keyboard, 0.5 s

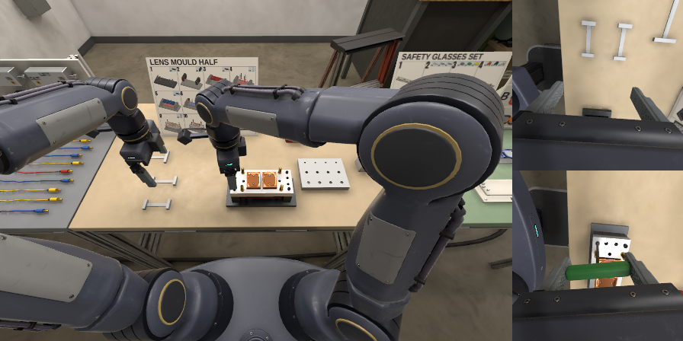R -69 469 324, 0 100 0, -18 0 98, 83. L -278 468 343, 0 100 0, 0 0 100, 106. Base. Head 0 55. Camera 656, 0 82 57, 100 0 0

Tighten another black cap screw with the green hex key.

R> d1 s1 q63 x13
